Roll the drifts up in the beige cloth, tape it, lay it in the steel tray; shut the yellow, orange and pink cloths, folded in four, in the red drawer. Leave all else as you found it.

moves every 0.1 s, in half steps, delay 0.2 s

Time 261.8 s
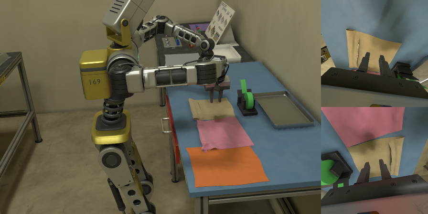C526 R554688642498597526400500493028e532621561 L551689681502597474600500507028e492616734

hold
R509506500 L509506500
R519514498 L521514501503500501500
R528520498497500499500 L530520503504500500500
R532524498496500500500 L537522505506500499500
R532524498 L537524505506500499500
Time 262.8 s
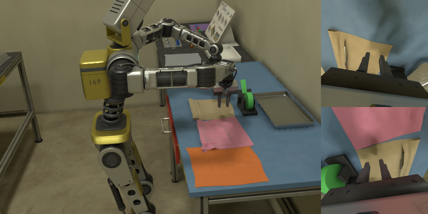C526 R564696641498597523400500493028e532627567 L563696682501598479600500507028e502620726

R532526498497500499500 L535526504504500500500
R522530501 L523530502e520510477
R512532501 L512534501
R504530500 L504528500
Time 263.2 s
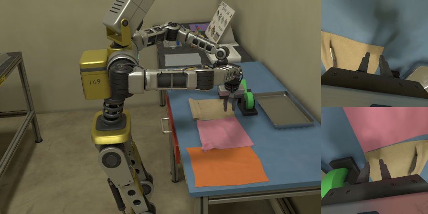C526 R571702641498598521400499493028e531632573 L570702683501598482600500507028e508623720

R502520499 L500520500
R500510500 L500510500
hold
R500504500500500500497 L500502500500500500497
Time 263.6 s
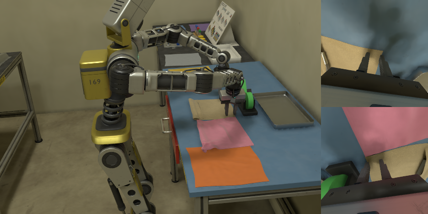C526 R571706641498598521400500493028e531634574 L571706683501598482600500507028e508625719

R500502500500500500508
hold
hold
hold
